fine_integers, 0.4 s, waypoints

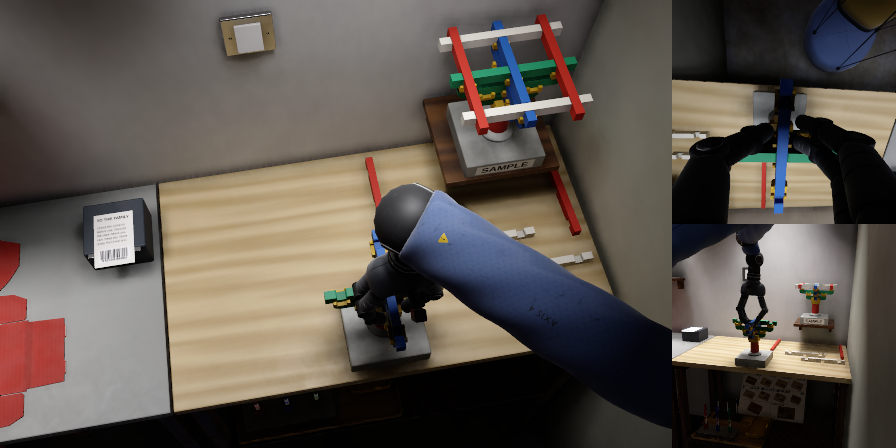R 618 -228 217, -3 6 -100, -45 89 6, 27, tips 0 -25 177, 15 24 178, -15 24 178. Base. Camera 169 -286 1343, 44 15 -88, 30 -95 -1
61770,-22775,21732,7253,-30378,-960,2655,0,-2521,17678,1517,2394,17834,-1517,2373,17833,0,0,0

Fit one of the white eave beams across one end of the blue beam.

63107,-23433,24000,6248,-30578,-870,2709,0,-2591,17687,1517,2413,17838,-1517,2428,17866,1,1,2
